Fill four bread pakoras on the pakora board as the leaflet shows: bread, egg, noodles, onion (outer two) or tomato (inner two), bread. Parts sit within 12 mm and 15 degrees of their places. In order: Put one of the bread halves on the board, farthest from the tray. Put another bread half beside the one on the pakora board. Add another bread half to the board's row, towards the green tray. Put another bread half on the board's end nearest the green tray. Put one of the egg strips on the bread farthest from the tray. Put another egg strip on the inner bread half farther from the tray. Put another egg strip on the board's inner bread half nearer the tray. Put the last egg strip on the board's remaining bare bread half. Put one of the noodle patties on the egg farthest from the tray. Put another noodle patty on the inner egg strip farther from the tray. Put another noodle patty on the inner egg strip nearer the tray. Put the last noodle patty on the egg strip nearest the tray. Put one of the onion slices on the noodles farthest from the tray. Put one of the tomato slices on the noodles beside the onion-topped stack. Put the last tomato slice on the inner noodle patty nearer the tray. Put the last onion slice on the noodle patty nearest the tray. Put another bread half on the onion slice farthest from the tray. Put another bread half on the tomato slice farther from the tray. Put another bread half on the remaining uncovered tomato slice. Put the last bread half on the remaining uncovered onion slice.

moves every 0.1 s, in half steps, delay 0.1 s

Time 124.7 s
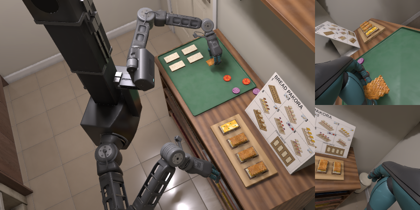C557 R506819364500600500598500481096t515488623i521606624m504606625r487607622e427809307 L535882557500600501458499591039t516482624i524427625m506427625r490457556e443811587

L513494382m500503499
L515494381t500492499i500504500m500504499
L514496384t501489498i500505499m500505499r500500499
L514498384t501488498i499506499m500506499r500499499
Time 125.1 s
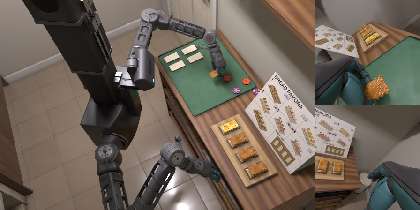C557 R506819364500600500598500481096t515488623i521606624m504606625r487607622e427809307 L538881536500600501458499591039t515482624i524428625m506427625r490458558e447812587

L513500382498502501500m500505499
L515500381t500490499i499505499r500499499
L515500381499502498500t500491499
L515500381t500492499i500504499m500504499e570524469
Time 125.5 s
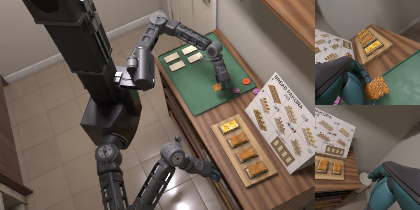C557 R506819364500600500598500481096t515488623i521606624m504606625r487607622e427809307 L541881512499600501459499591039t516482624i523428625m506428625r490457556e458817584

L513502382
L514504384t501493499i500503500m500503499
L514508384500502500500r500501501
L514508384
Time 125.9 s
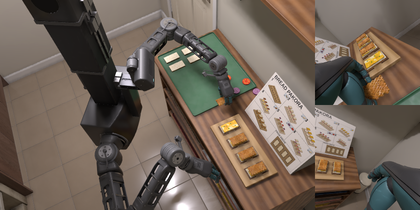C557 R506819364500600500598500481096t515488623i521606624m504606625r487607622e427809307 L544882488500600501459499591039t516482624i524427625m507427625r490457556e473823576

L513510386t500493499
L512512397r500500501e563518440
L510516408t500494499e554514443
L509518426r500500501e543512450
